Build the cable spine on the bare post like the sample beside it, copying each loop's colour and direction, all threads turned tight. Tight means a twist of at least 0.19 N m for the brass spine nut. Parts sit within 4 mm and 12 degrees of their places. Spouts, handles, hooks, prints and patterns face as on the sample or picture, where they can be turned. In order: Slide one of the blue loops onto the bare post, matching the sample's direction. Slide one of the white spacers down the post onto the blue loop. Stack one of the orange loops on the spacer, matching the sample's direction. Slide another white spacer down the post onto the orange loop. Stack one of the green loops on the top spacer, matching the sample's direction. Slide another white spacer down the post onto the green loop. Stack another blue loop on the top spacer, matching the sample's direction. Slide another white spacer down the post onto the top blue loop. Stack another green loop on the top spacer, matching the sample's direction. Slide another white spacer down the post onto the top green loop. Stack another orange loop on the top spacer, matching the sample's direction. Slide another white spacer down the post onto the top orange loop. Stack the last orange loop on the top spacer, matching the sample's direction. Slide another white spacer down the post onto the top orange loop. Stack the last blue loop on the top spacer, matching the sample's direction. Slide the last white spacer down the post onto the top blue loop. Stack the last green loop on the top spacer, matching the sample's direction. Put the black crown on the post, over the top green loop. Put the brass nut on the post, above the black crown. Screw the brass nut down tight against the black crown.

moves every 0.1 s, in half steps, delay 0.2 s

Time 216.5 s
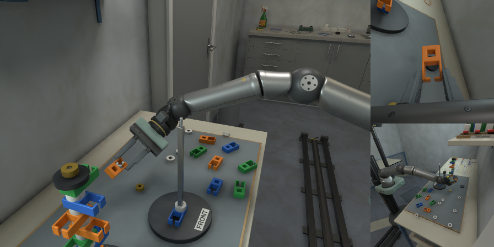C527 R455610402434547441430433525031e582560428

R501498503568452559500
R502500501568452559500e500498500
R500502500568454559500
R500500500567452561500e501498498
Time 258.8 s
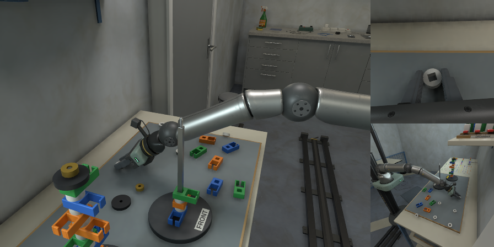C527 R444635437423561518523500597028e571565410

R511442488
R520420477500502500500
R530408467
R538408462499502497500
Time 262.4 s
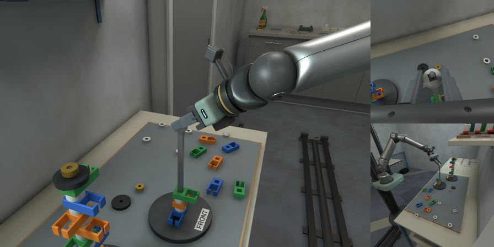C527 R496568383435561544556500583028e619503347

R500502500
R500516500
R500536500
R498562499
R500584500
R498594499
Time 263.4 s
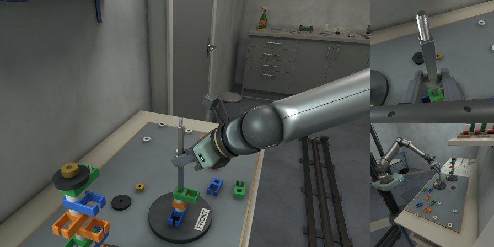C527 R496594383435561544556500583028e613514338

R500568500
R501544498
R501522498
R501508498
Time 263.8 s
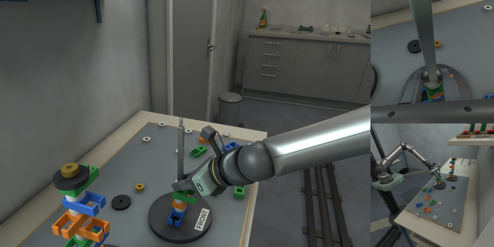C527 R496610383435561544556500583028e607526332

hold
hold
R500500500500500500540
R500500500500500500540
R500500500498500499540
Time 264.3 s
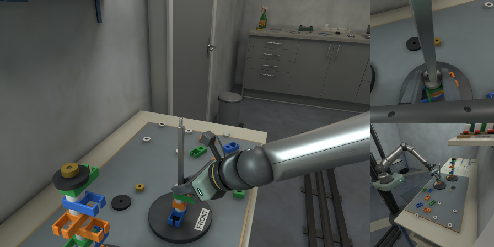C527 R496612383435561544556500583028e606528331

R500500500498500499511
hold
hold
R502498501
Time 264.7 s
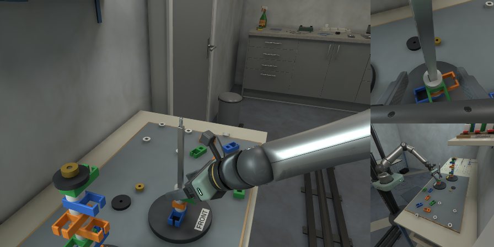C527 R496612383435562544556500583078e606528331

R510490494
R520482488
R536480493500502500500
R552480506498504499500
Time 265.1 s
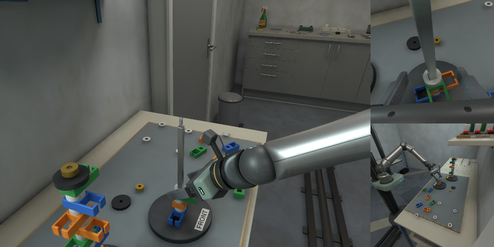C527 R497611382435562544556500583078e607527331

R566490530497506496500
R574500556497510496500
R575510570497510496500
R572514573497510494500
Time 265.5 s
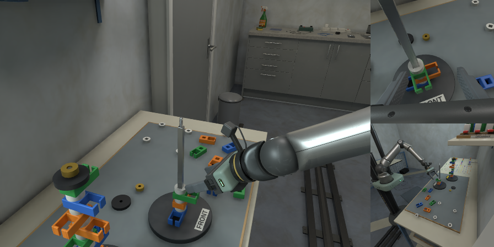C527 R510608386437563545559501581078e615521329

R568516579497512494500
R563516584496512495500
R558516585496512495500
R553518589494512494500
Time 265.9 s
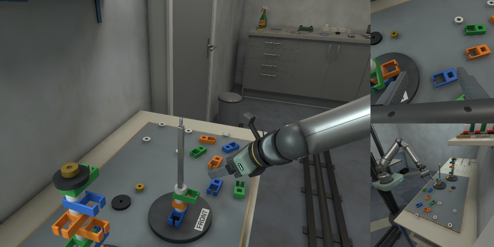C527 R525611403443567549565500576078e616515333

R547518591494510494500
R544516594496512495500
R538516595496512495500e463492562
R533518597494512494500
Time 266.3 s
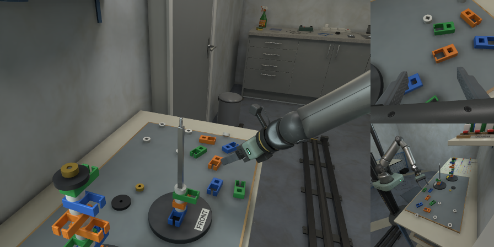C527 R536614423450571550572501570078e611511344

R527518598494512494500
R523516598496510495500
R519518593496510495500
R516522585495510497500
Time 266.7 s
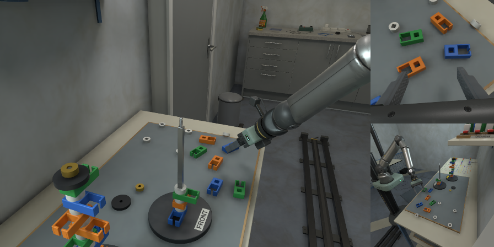C527 R543618444458574552578500563078e603509360

R511524559497506498500
R506522531498504499500
R502514513
hold
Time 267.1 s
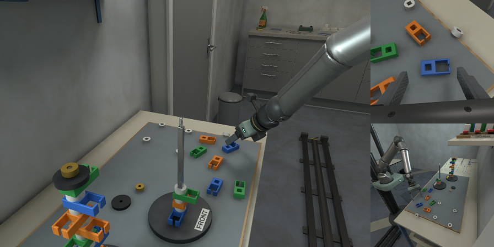C527 R546623460462577552581500558078e596509377

hold
hold
R493510508
R488522516501498498500
R485538523
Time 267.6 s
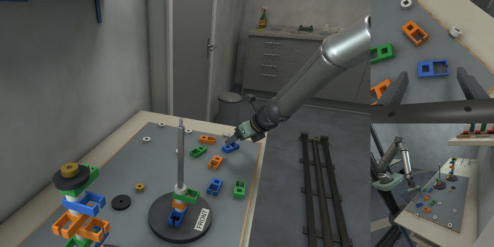C527 R546624461463577552582501558078e595511378

R483544522e461548508
R489540515e468542500
R495524504e481526496
R500510500e493512496
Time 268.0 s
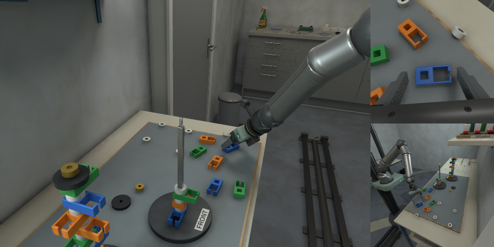C527 R543632465463577552581500558078e588518381

Re498504499
hold
hold
R500500500500500500460
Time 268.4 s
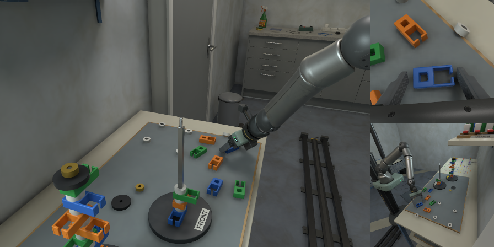C527 R542635466463577552581500558078e586522380

R500500500502500501460
R500500500502500501460
R501502498500500500490
R502498501498500499490
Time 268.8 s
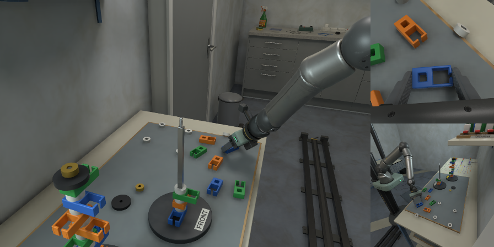C527 R542635466462576553581500558061e585522380

R502486501500500500490
R497468496500500500500
R490446481500496500500
R482428467500492500500
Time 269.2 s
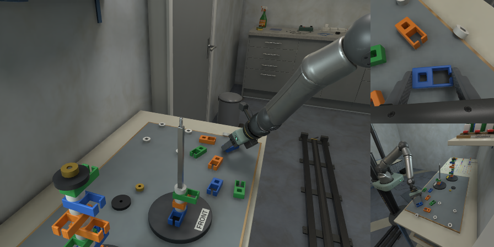C527 R542633466462576552581500559061e586521380

R474420453500490500500
R465418444500488500500
R464420438500486500500
R463422435500486500500
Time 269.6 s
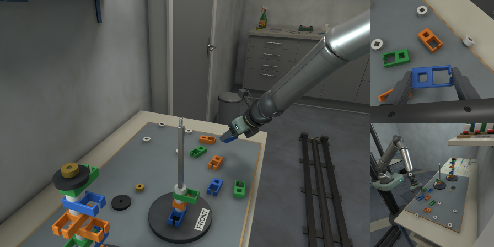C527 R538617458459576550577500563061e597508379

R461424434500486500500
R459422434500486500500
R461424434500486500500
R461426434500484500500
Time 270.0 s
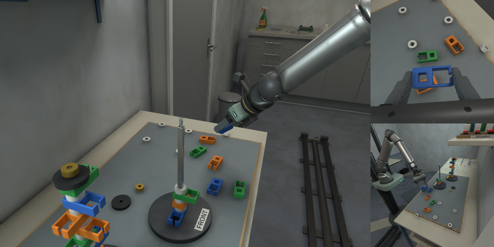C527 R529600443454576545570500571061e612496380

R460426432500484500500
R460426432500484500500
R460430429500484500500
R458432428500484500500
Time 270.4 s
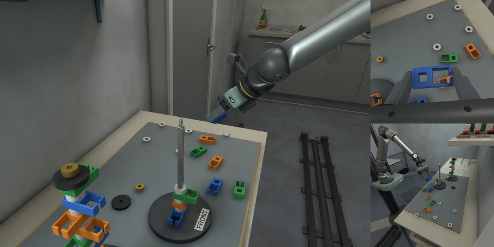C527 R521583428449576540561500579061e622489382

R455434424500484500500
R455438424500484500500
R453442421499482502500
R452448418499482502500
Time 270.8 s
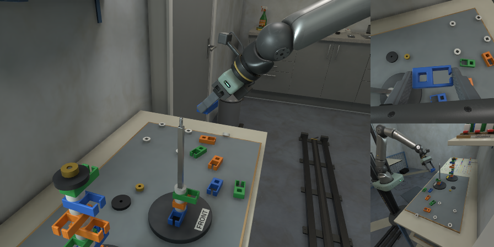C527 R512568412445577533551499586061e627487383

R451464415500482500500
R454480419500482500500
R464494438500486500500
R476504461500490500500
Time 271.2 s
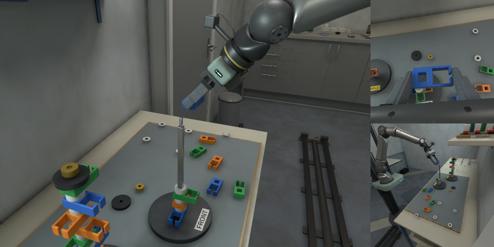C527 R501558393441577525539499592061e624489381

R487506481
hold
hold
R502500501
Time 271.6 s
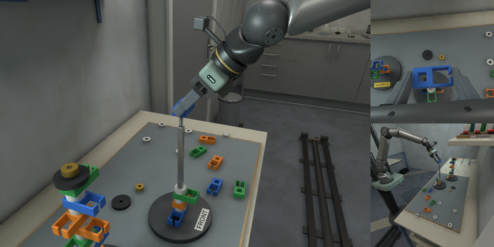C527 R497559386440577522533499594061e620491379

R500502500
R500510500497498501500
R501520503
R501528503
R500530500
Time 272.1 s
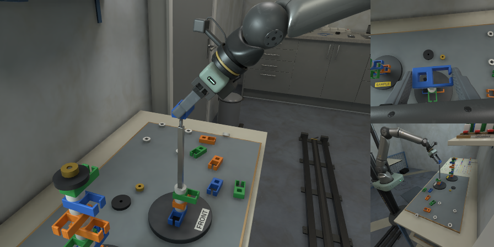C527 R497560386439577521533501595061e620491379

R500524500
R500518500
R500514500
R500510500
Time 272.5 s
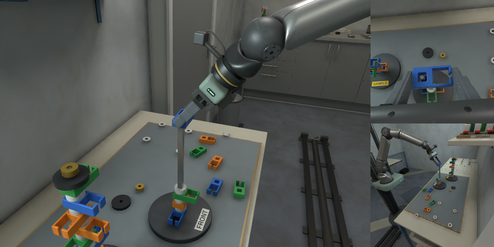C527 R497566386439577520532501595061e619492379

R500504500
R500502500
hold
hold
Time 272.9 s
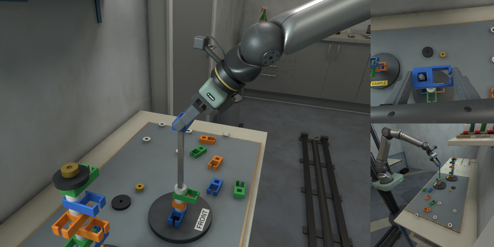C527 R497568386439577520533501595061e618492379

R500514500
R500534500
R500558500
R500576500
R500588500
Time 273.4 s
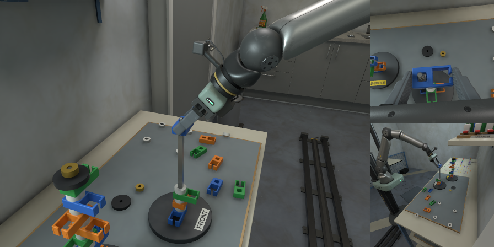C527 R497571386439577520533501595061e617493378

R500590500
R500592500
R500590500
R500576500
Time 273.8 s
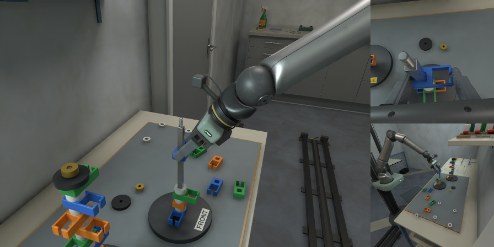C527 R497590386439577520533501595061e610498373

R500558500
R502538501
R500520500
R500508500
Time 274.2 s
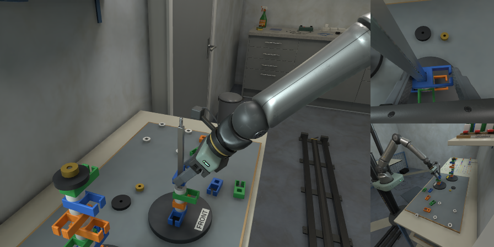C527 R497606386439577520532501595061e603505367

R500502500
hold
hold
R500500500500500500515
hold
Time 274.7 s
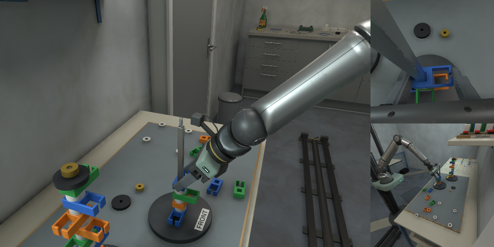C527 R497609386439577520533501595061e602507366

hold
hold
R505494498
R515482494
R533464494500498500500
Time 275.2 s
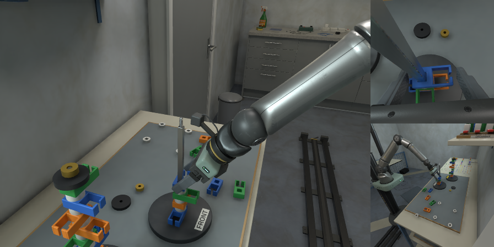C527 R497609386439577520533501595076e602507366

R553448495500494500500
R561446502500490500500
R554458510500488500500
R538478526501484498500
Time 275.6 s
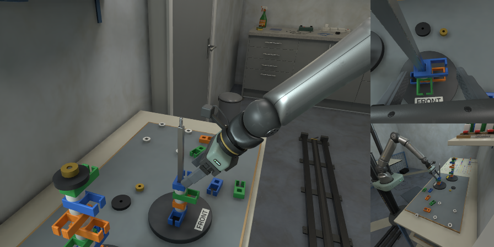C527 R504602385438576519530501595076e610500367

R522496551501480498500
R508508567500480500500
R499516566500482500500
R495520562500482500500
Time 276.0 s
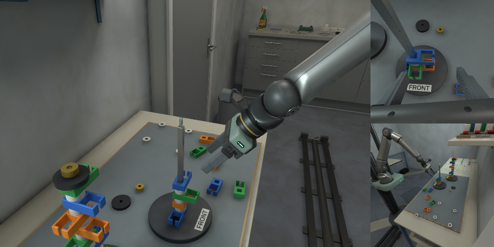C527 R513596391437577512519500598076e618492379

R491520564500482500500
R488522569498482499500
R488524569498482499500
R486526577500482500500
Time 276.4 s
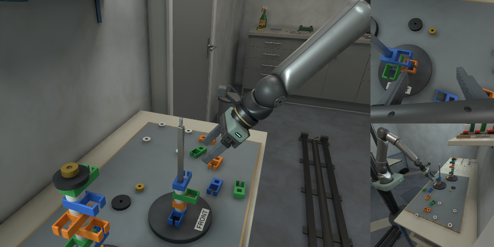C527 R512600405436577503505500600076e616493400

R482532584500478500500
R479536594500478500500e514584659
R479536598499478502500e521600650
R477534593499476502500e524616640
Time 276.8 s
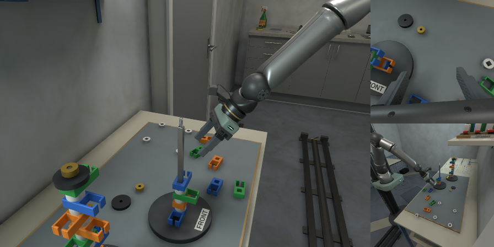C527 R509606422437577494489499599076e615503431

R475536596499476502500
R476540595499478502500
R479542587500480500500
R483542571500484500500
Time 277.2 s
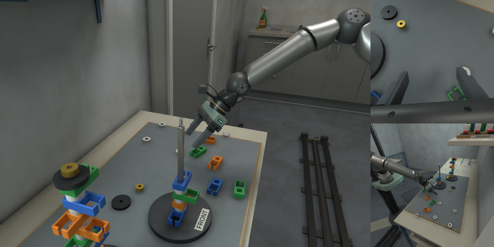C527 R503614443438577482472500596076e620528461

R490536542500490500500
R495526520502494501500
hold
R499504502
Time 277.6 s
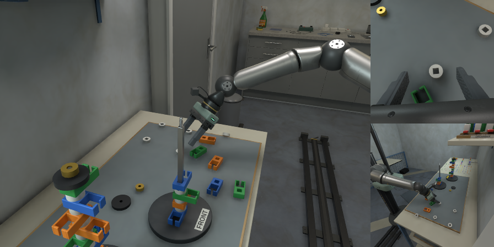C527 R500623458441577474461501592076e620549471

hold
hold
R491510495
R480522491
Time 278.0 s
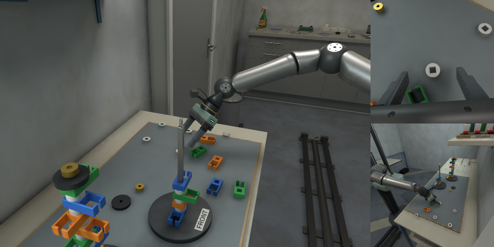C527 R499624459441577474460500591076e620551472

R475538488
R475546488
R483540493
R495526497
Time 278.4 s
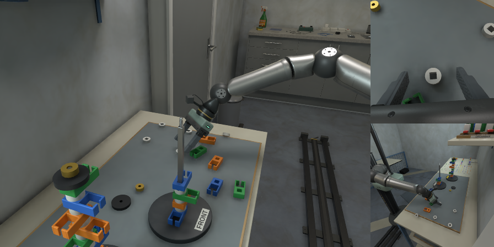C527 R495630457441577474460500592076e616555470

R500512500
hold
hold
hold
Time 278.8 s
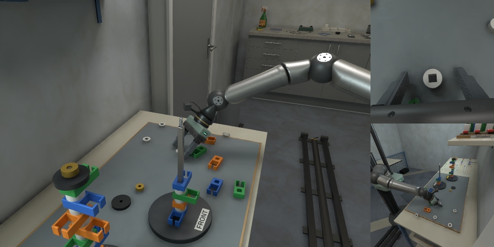C527 R494636457441577474460500592076e613559470

R500498500498500499460
R500500500498500499460
R500500500500500500460
R500500500500500500464
hold
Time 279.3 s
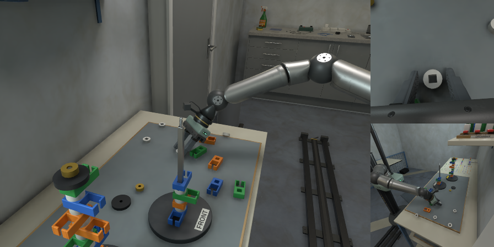C527 R494635457441577474460500592036e613559469

hold
R500498500
R500484500
R502466497
R501440482500506500500
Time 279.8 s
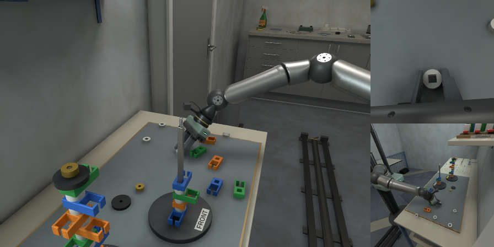C527 R494635457442577474460500592028e613559469

R500420468500514500500
R499410453500520500500e503396463
R498412446500524500500e500390447
R497412441500524500500
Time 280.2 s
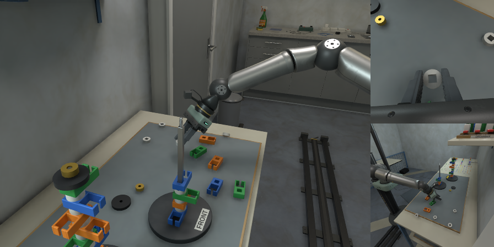C527 R494620452440577478467500594028e614547467

R499412437500524500500
R499414437500526500500
R499414437500526500500
R498416435501524498500
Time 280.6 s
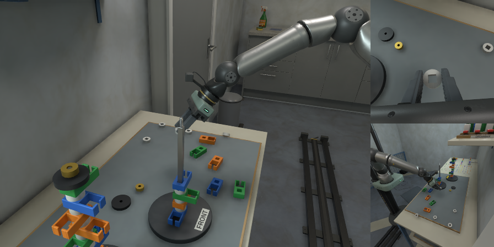C527 R493601439436576490485500599028e614523452

R500418431501524498500
R501422429500524500500
R500424427500524500500
R499428424500524500500e508464420
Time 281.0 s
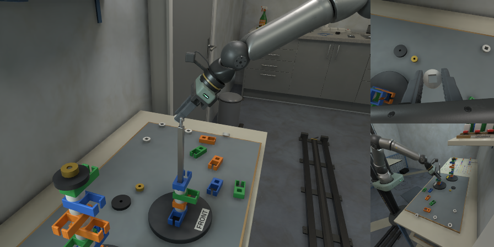C527 R493583424436577502504500600028e614504430

R501432420500522500500
R503438417500520500500
R503444410500520500500
R503460405500518500500
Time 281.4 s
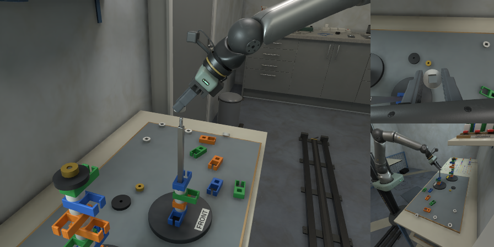C527 R494567407437576513521500598028e616495412

R504472408500512500500
R505488430500508500500
R502496455
R501502478
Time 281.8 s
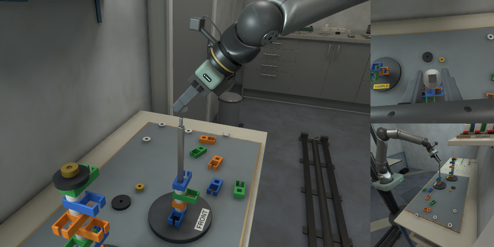C527 R495559387439576520532500595028e616493399

hold
hold
R500500500
R500502500
R499510502501502498500
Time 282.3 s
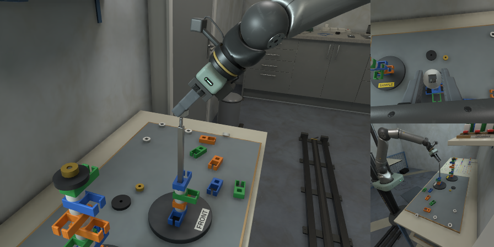C527 R495559383439576521533500594028e615493396

R499520502501504498500
R499528502
R499530502
R500524500
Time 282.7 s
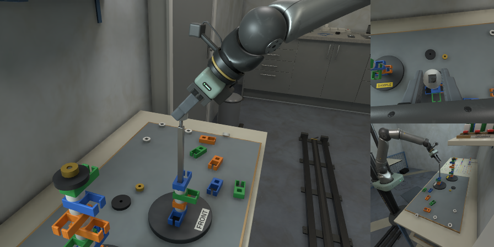C527 R495562383440577522535500594028e614494395

R501518498
R500512500
R499510502
R500506500
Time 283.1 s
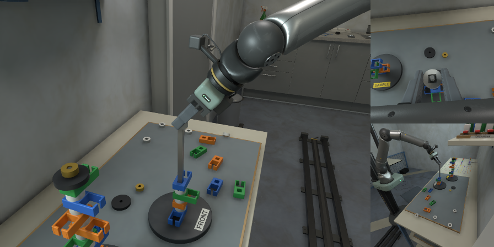C527 R495567383440577522534500594028e613494395

hold
R500500500
hold
R500502500
R500518500e493504505
R500540500e486508504
